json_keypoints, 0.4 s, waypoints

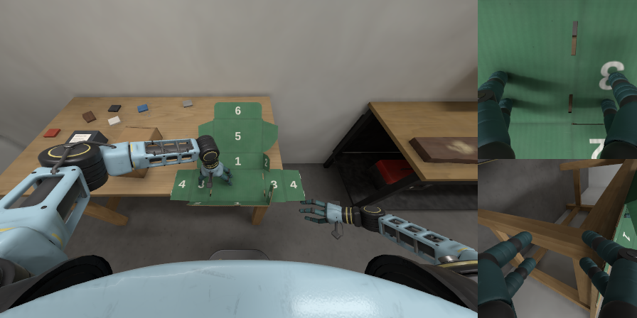R 317 -289 805, 28 78 -56, 19 52 83, 56, tips 18 -36 131, 19 36 131, -19 36 131, -19 -36 131. L 437 100 864, 0 0 -100, 2 100 0, 112, tips 19 66 130, 19 -65 132, -19 -66 131, -19 65 131. Base. Head 0 56. Camera 119 -3 1494, 56 0 -83, 0 -100 0
{"right": {"points": [283.2, -382.3, 871.6, 309.5, -308.4, 773.2, 324.0, -268.7, 836.1], "thumb": [18.1, -36.3, 130.7], "index": [18.6, 35.7, 131.3], "middle": [-18.6, 36.1, 131.0], "ring": [-18.6, -35.7, 130.8]}, "left": {"points": [436.2, 100.2, 984.3, 438.3, 165.5, 864.0, 435.0, 33.8, 864.5], "thumb": [18.7, 65.8, 130.5], "index": [18.6, -65.0, 131.6], "middle": [-18.6, -65.7, 130.9], "ring": [-18.6, 65.0, 131.0]}, "base": [0.0, 0.0, 0.000], "head": [-0.001, 0.978]}

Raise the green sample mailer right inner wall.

{"right": {"points": [305.7, -366.6, 910.3, 331.7, -294.3, 810.6, 346.7, -253.6, 873.0], "index": [18.6, 36.3, 130.5], "middle": [-18.6, 36.1, 130.5], "ring": [-18.6, -36.5, 130.6]}, "left": {"points": [435.0, 100.9, 970.9, 436.4, 166.9, 851.1, 433.4, 35.5, 850.8], "thumb": [18.7, 66.8, 131.5], "index": [18.6, -68.5, 130.1], "middle": [-18.6, -67.9, 130.1], "ring": [-18.6, 68.0, 131.0]}, "base": [-0.1, 0.0, 0.000], "head": [-0.003, 0.976]}
